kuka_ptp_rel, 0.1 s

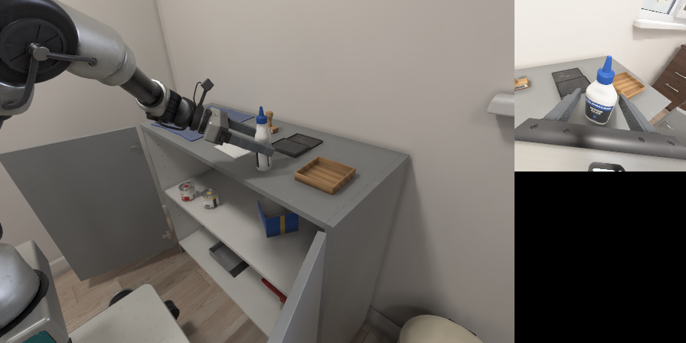R joints 43 40 67 116 65 -70 119, 637 -77 444, 71 -52 -47, -59 -81 0, 91. Torso joints 21. Camera 199 -533 730, 57 65 -51, 72 -69 -7

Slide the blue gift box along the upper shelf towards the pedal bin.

PTP_REL {A1 0.12, A2 -0.25, A3 0.18, A4 0.31, A5 0.17, A6 -0.05, A7 0.13}
